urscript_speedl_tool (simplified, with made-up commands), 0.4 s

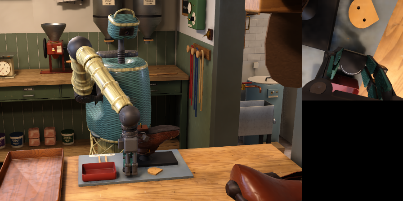R -87 726 1568, 0 100 0, 17 0 -99, 56. Camera 1629, 0 26 96, 100 0 0

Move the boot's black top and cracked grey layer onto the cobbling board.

speedl(in_tool([0.000, -0.001, 0.032, 0.00, 0.00, 0.00]), a=5)
rq_move(153)
